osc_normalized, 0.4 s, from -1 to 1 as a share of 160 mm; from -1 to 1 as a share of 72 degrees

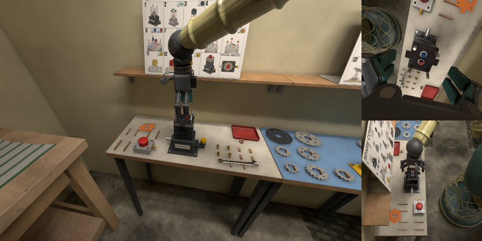R 636 -6 225, -1 -6 -100, 99 -15 0, 112. Camera 138 1 509, 82 2 -57, 2 -100 0

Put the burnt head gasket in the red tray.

[-0.010, -0.045, -0.128, -0.177, 0.028, -0.007, -1.00]
